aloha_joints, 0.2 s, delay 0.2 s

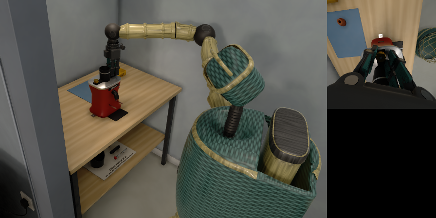R joints 138 53 43 91 117 85 151, 761 -447 231, 0 0 -100, -81 59 0, 30. Torso joints 469. Base. Camera 58 810 991, 24 -79 -57, -93 -35 10
[2.413, 0.921, 0.750, 1.585, 2.037, 1.481, 2.637, 0.27, 0.469, 0.000, 0.000, 0.000]

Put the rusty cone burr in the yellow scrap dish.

[2.429, 0.914, 0.754, 1.570, 2.050, 1.503, 2.632, 0.27, 0.469, 0.000, 0.000, 0.000]
